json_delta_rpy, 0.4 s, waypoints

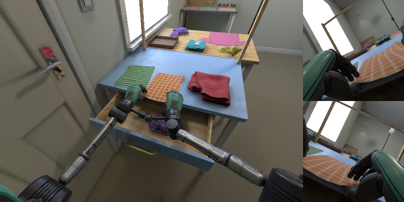R 662 78 795, 73 22 -64, 67 -6 74, 17, tips 16 28 124, 21 59 126, 4 62 125, -13 62 122, -27 71 110. L 679 213 792, 73 -19 -66, -67 0 -74, 10, tips 15 -33 125, 21 -58 126, 4 -58 126, -13 -59 122, -28 -71 110. Base. Head 14 36. Camera 150 22 1276, 69 20 -69, 24 -97 -4

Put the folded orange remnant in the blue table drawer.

{"right": {"position": {"x": -1.3, "y": 0.1, "z": 3.5}, "grip": 0.02, "thumb": {"thumb_x": -0.1, "thumb_y": 7.3, "thumb_z": 0.0}, "index": {"index_x": 0.0, "index_y": -11.0, "index_z": -0.7}, "middle": {"middle_x": 0.0, "middle_y": -8.0, "middle_z": 0.1}, "ring": {"ring_x": 0.0, "ring_y": -9.0, "ring_z": 0.1}, "little": {"little_x": -0.1, "little_y": -8.4, "little_z": 0.0}}, "left": {"position": {"x": -1.1, "y": 0.0, "z": 3.1}, "grip": 0.00, "thumb": {"thumb_x": 0.1, "thumb_y": -5.6, "thumb_z": -0.2}, "index": {"index_x": 0.0, "index_y": 8.5, "index_z": -0.1}, "middle": {"middle_x": 0.0, "middle_y": 9.0, "middle_z": -0.1}, "ring": {"ring_x": 0.0, "ring_y": 9.6, "ring_z": -0.1}, "little": {"little_x": -0.1, "little_y": 8.5, "little_z": 0.0}}, "base": {"forward": 0.1, "left": 0.0, "turn_left": 0.0}}
